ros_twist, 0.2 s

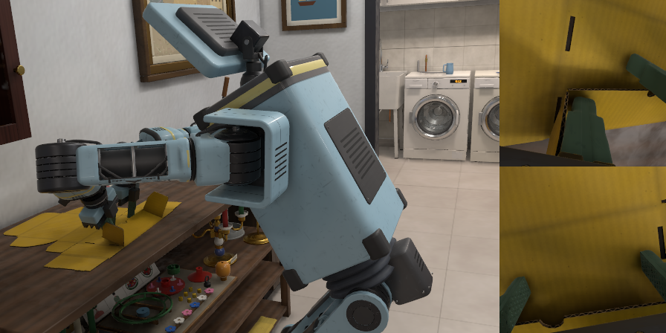R 592 -30 816, 20 3 -98, 13 -99 0, 110. L 534 97 836, 9 -43 -90, 4 -90 44, 0. Base. Camera -366 1176 1344, 39 -89 -25, -92 -39 -5

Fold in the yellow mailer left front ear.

right_twist: {linear: {x: 0.000, y: 0.000, z: 0.000}, angular: {x: 0.00, y: 0.00, z: 0.00}}
right_gripper: {position: 0.110}
left_twist: {linear: {x: -0.037, y: -0.003, z: 0.079}, angular: {x: -0.01, y: -0.04, z: 0.00}}
left_gripper: {position: 0.000}
cmd_vel: {linear: {x: 0.001, y: -0.001}, angular: {z: 0.00}}
